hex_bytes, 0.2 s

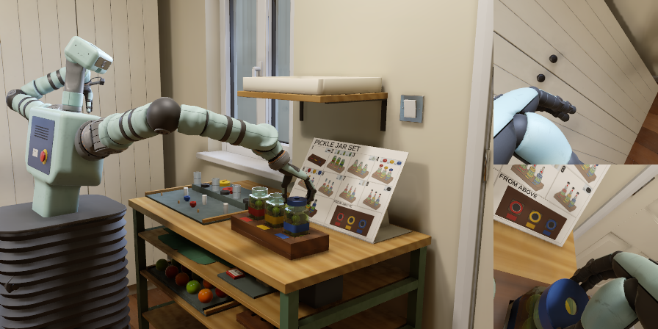R 143 375 1384, 0 100 0, 100 0 1, 51, tips 12 7 105, 20 71 105, 5 71 105. L -685 179 2162, 0 100 0, 26 -1 -97, 81, tips 13 10 103, 18 -89 104, 3 -90 105. Base. Camera 525, 0 19 98, 100 1 0

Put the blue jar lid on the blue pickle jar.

7F68008027FA808C778E18107F57FF8008008008038037F47FA7FF800800800800000800800800800800800800800800800800800
